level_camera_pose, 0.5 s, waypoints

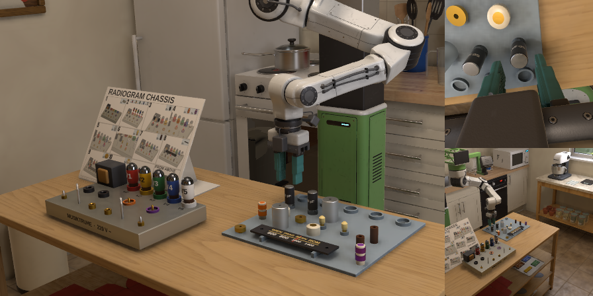R 143 517 1519, 0 100 -1, -75 0 67, 41. Base. Camera 608, -1 27 96, 100 5 0
R536629630500600499425500567041 B500500500

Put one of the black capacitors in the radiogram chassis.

R536638630500600499425500567041
